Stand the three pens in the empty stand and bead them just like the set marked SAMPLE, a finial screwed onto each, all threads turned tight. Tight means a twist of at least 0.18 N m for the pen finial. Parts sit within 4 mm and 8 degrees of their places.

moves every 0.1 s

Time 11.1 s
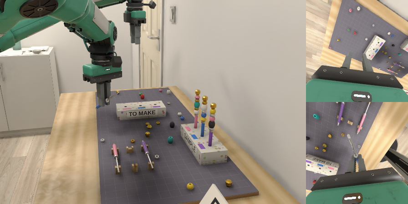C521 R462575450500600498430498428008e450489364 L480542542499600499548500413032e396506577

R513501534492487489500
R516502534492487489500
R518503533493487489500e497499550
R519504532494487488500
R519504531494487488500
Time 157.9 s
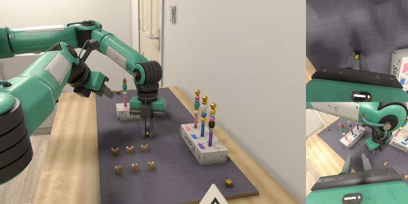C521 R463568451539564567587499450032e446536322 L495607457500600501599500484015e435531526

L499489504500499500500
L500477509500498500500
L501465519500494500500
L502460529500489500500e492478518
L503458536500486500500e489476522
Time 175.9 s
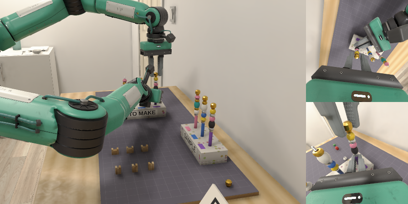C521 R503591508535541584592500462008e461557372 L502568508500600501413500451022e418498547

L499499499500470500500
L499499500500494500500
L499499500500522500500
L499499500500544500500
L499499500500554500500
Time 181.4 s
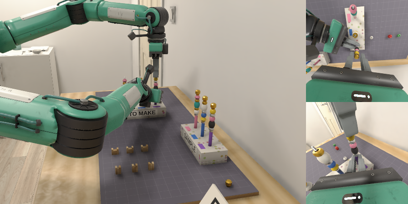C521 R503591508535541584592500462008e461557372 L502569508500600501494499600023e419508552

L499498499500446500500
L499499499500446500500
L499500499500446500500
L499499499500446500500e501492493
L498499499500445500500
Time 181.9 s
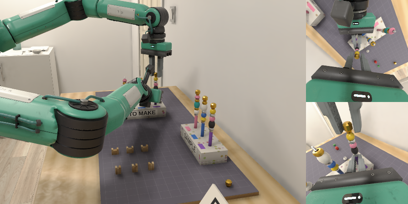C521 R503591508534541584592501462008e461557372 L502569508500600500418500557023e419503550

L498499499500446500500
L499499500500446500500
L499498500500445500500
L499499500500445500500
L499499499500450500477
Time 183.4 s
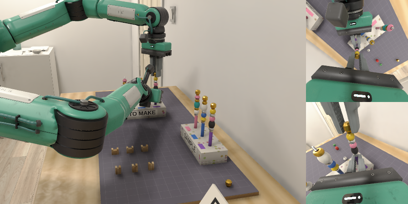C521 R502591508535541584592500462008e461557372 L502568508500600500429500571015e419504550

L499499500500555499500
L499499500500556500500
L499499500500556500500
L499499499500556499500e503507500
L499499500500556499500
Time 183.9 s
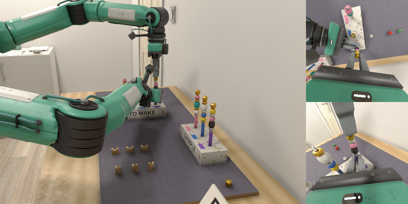C521 R502591508535541584592500462008e461557372 L502569508499600500525500597015e419508552

L499498500500556499500
L499499500500556500500
L499499500500555500500
L499499500500555499500
L499498500500555499500e502505499
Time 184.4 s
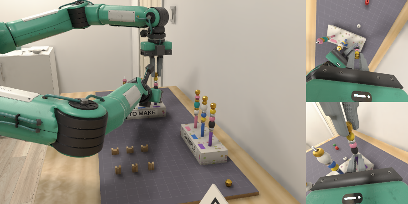C521 R502591508535542584592500462008e461557372 L502569508499600500596501528015e420513553

L499498500500556499500
L499498500500556499500
L499498500500555499500
L499499500500555499500
L499499500501555499500e504504497
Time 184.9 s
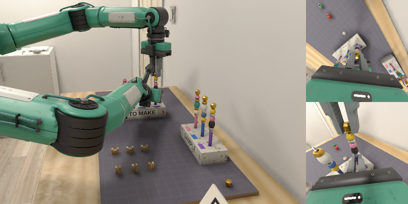C521 R502591508535542584592500462008e461557372 L502569508499600500573500432015e420516554

L500499500501556499500
L500498499500555500500
L499498500500556500500
L499498500500556499500
L499498500500552499500e502502498
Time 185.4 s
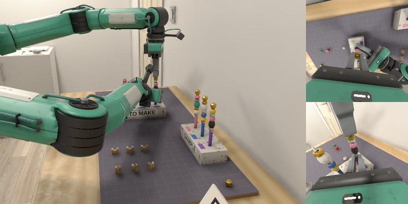C521 R503591508535542584592500462008e461557372 L502569508500600500480500402015e421518554

L499498500500533500500
L499498499501512500500
hold
hold
L500498500500492500510
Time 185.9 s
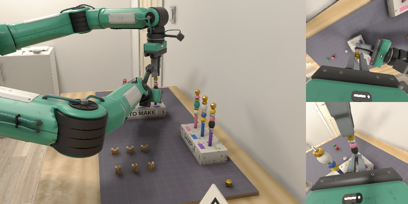C521 R503591508534541584592500462008e461557372 L502569508499600501462500407015e421518554

L500498500500481500508
L499498500500466500500
L499499498500453500500
L499500499500447500500
L499500499500446500500
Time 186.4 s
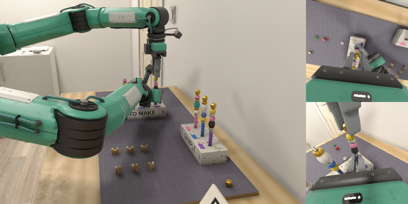C521 R503591508535541584592501462008e461557372 L502569508499600500536500407023e421517554

L499499499500445500500
L499499499500446500500e501494496
L499499499500445500500
L498498499500446500500
L499499499500445500500
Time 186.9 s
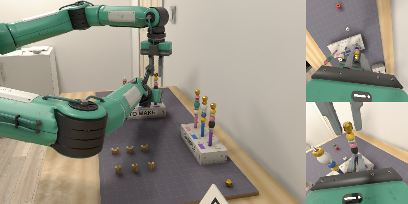C521 R503591508535541584592501462008e461557372 L502568508500600500598500481023e420514553

L499499500500446500500
L499499500500445500500
L499499499500446500500e501495496
L499499499500446500500
L499499499500445500500
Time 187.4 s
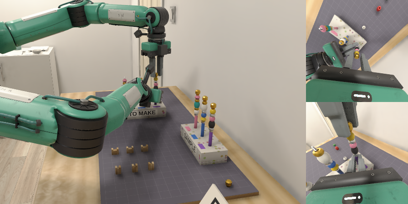C521 R503591508535541584592500462008e461557372 L502569508500600500568500573023e420511553

L498499500500445500500
L498499500500446500500e502492494
L499499499500445500500
L499498499500446500500
L499499499500446500500
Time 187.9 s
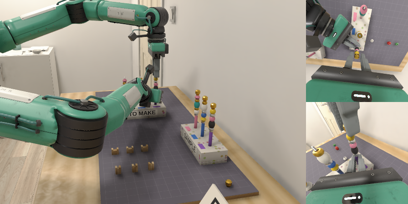C521 R503591508535541584592501462008e461557372 L502568508500600500474500597023e419507552

L499499499500446500500
L499499499500446501500
L499499499500445501500
L499499499501445500500e501492492
L499499499501446500500
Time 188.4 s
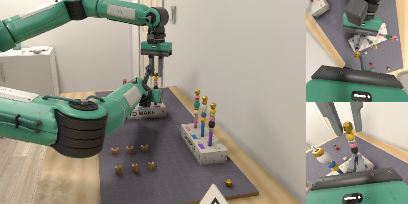C521 R503591508535541584592500462008e461557372 L502569507500600501405500530023e419503550

L499499499500445500500
L499499500500445500500
L498499500500446500500
L498499499500450500477e501491491
L499498499500469500500
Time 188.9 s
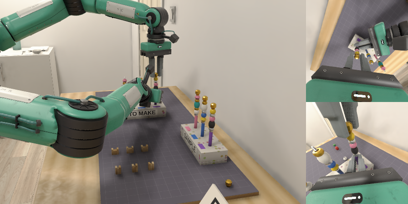C521 R503591508535541584592500462008e461557372 L502569508500600500417500444022e418498547

L499498499500494500500
L499499500500523500500
L499499500500544500500
L499499500500553500500
L499499500500555500500
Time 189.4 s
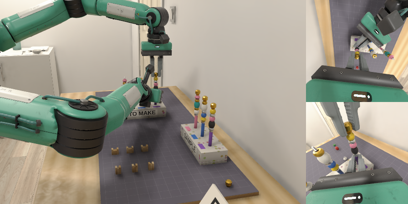C521 R503591508535541584592501462008e461557372 L502569508499600500401499486015e418500548

L499499500500556499500
L499499500500556499500
L499499500500555499500e503509502
L500499500500556500500
L500498500500556500500
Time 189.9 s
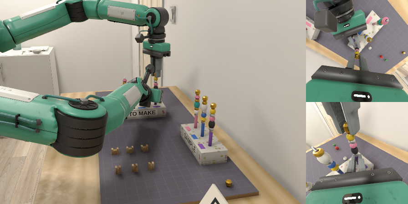C521 R503591508535542584592500462008e461557372 L502569508499600500446499584015e419505550

L499498499500556499500
L499498500500556499500
L499498500500556499500e503507500
L499499500500556500500
L499499500500555500500
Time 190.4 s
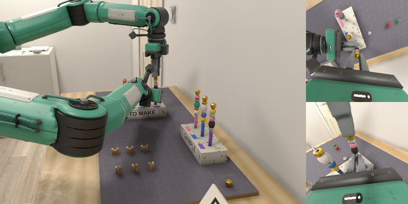C521 R503591508535541584592500462008e461557372 L502569508499600501544500590015e420509552

L499499500500555499500
L499498500500556499500
L499498500500556500500e503506498
L500498500500556500500
L500498500500556500500
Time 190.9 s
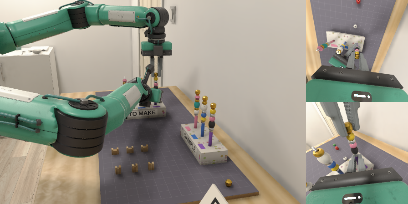C521 R503591508535542584592500462008e461557372 L502569508499600500600501507015e420513553

L499498500500556499500
L499498500500555499500
L499498500500556499500e503504498
L500498500500555500500
L500498499500555500500
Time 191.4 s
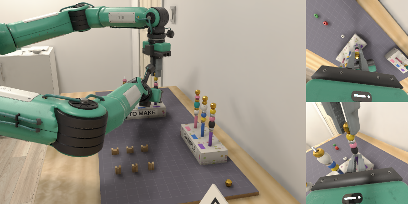C521 R503591508535542584592500462008e461557372 L502569508499600500566501425015e421516554

L499498499500556499500
L499498500500556499500
L499498500500556499500
L499498500500552499500e502501498
L499498500500533500500
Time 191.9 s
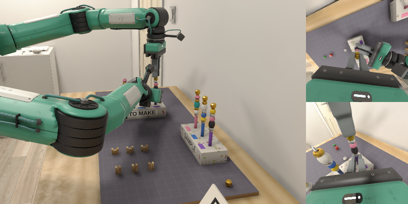C521 R503591508535542584592500462008e461557372 L502569508500600500471500404015e421518554

hold
hold
hold
L499498499501492499510
L499498499501482499508
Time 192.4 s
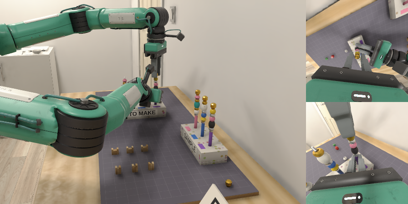C521 R503591508535541584592500462008e461557372 L502569508500600501468501405025e421518554

L499499499500468500500
L499499499499456500500
L499499499500451500500
L499499499500451500500
L499500499500450500500
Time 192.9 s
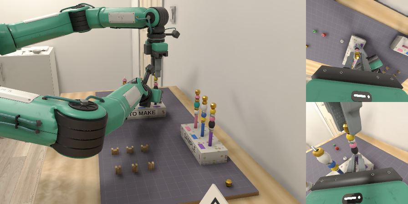C521 R503591508535541584592501462008e461557372 L502569508500600500547500412023e421517554

L499500499500450500500
L499499499500450500500e501495496
L499498499500450500500
L499498500500450500500
L499499500500451500500
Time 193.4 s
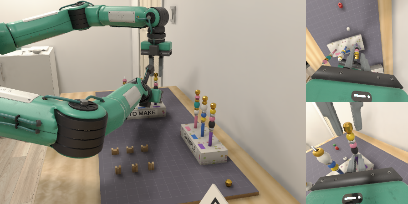C521 R503591508535541584592500462008e461557372 L502569508500600501599501485023e420514553

L499499499500450500500
L498499499500450500500
L498499499500450500500e501494496
L499499500500454500477
L499499499500472500500
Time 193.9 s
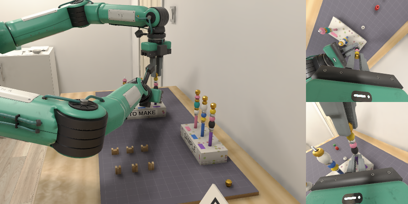C521 R503591508535541584592501462008e461557372 L502569508499600500575500566015e420511553

L499499500500494500500
L499499500500516499500
L499499500500532499500
L499499499500538500500
L499499499500539500500
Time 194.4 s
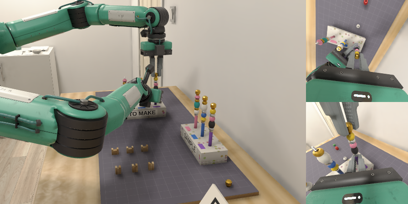C521 R503591508535541584592500462008e461557372 L502569508499600500594500535015e420513553

L499499499500540500500
L499499500500537500500
L499499500500523499500
L499499500500508499500
hold
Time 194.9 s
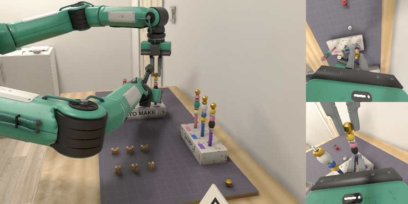C521 R503591508535541584592500462008e461557372 L502569508500600500599500486015e420515554

hold
L499499499501492500510e501497496
L499499499501482500508
L499499498500468500500
L499499499500455500500
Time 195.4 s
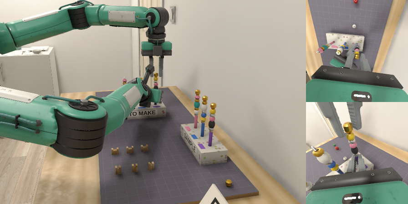C521 R503591508535541584592501462008e461557372 L502569507499600500598501522023e420513553

L499499500500449500500
L499499499500449500500
L499499499500448500500e501493495
L499499499500452500477
L498499500501470500500
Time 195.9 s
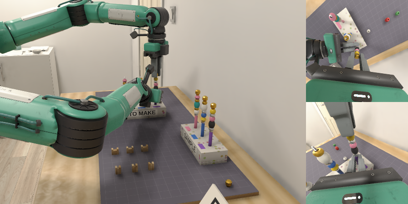C521 R503591508535541584592500462008e461557372 L502569507499600500544500590015e420510552

L498499499501494500500
L499499499500518499500
L499499500500534500500
L499499500500541500500
L499499500500543500500
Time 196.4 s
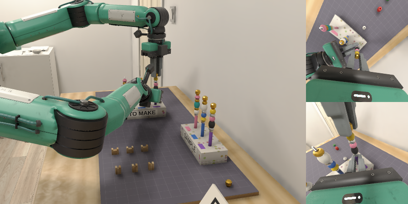C521 R503591508535541584592500462008e461558372 L502569507499600500579500561015e420511553

L499499500500544499500
L499499500500544499500
L499499500500543500500
L499499499500540500500e503503497
L499499499501525499500
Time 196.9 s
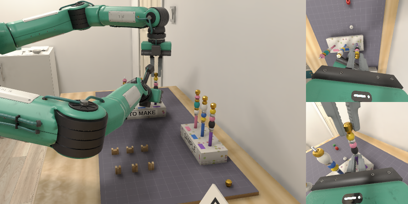C521 R503591508535541584592500461009e461558372 L502569508499600500600501490015e420514553

L499499499501510499500
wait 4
L499499499
hold
hold
R499499499500500500515
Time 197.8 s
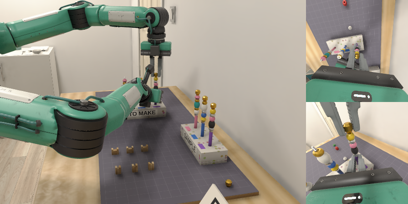C521 R503591508535541584592500462009e461558372 L502569507499600501599501487015e420514553

hold
hold
hold
R498496500
R498490500
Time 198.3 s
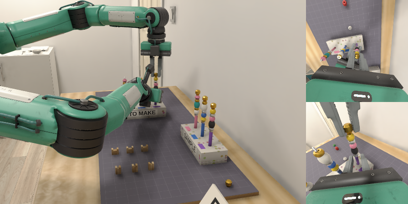C521 R503590508535541584592500462024e461557372 L502569507499600501599501486015e420514553

R499489500
R499492499
hold
hold
R499499500500500500476
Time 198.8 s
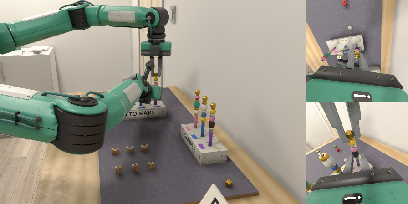C521 R503588508535541584592500462024e461555372 L502569507499600501599501486015e420514553

hold
hold
hold
L499499499500503500500
L499499499500518500500
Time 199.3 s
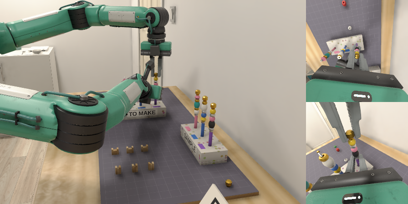C521 R503588508535541584592501461013e461555372 L502569507499600501598501482015e420514553

L499499499500535500500
L499499499499542500500
L499499499499543500500
L499499499500541499500
L499499499500540499500
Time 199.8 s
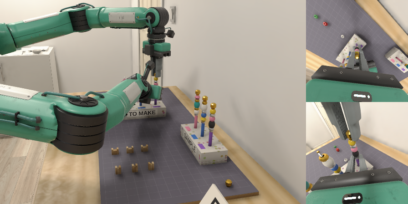C521 R503588508535541584592501461013e461555372 L502569507500600501560501420015e421516554

L499499499500538500500
L499499499500537500500e502502497
L499499499500534500500
L499499499500532499500
L499499499500529499500
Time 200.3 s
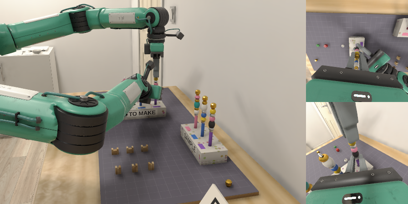C521 R503588508535541584592501461013e461555372 L502569507500600500500500400015e421518554

L499499499500524500500
R498499499 L499499499500514500500
hold
L499499500
hold
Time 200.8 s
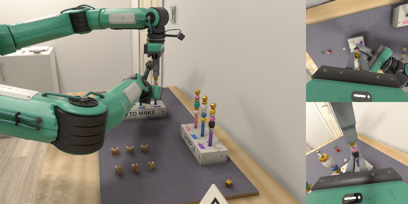C521 R503588508535541584592501461013e461555372 L502569507499600500483500401015e421518554

R498499499500500500517
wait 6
L499498499
hold
hold
hold
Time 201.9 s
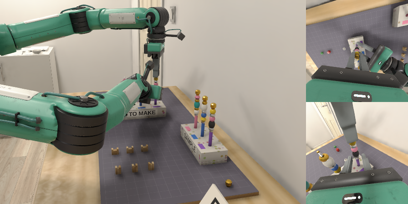C521 R503588508535541584592501461030e461555372 L502569507499600500483500401015e421518554

L498499500499500498500
L496500501
L497500501499500498500
hold
hold
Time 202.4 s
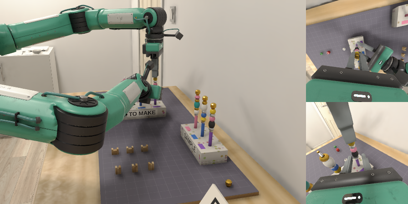C521 R503588508535541584592501461030e461555372 L501569508502600499483499401015e420519556

L499499499500500500517
hold
hold
hold
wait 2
R499499500500500500470 L499499500500492500491
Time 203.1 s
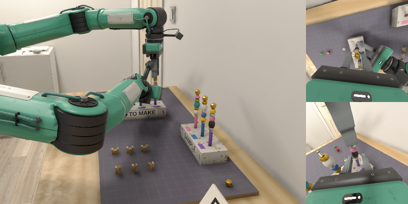C521 R503588508535541584592501461030e461555372 L501569508502600499483499401032e420519556

L499499500500482500500
L499499499500468500500
L499499499499456501500e501494496
L499499499499449501500
L499498499499448500500
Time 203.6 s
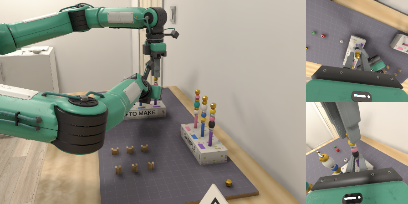C521 R503588508535542584592501461013e461555372 L501569508501600499545499411023e420516555

L499499499499448500500
L499499500499451501500
L498499500499470501500
L498499499500489500500
hold
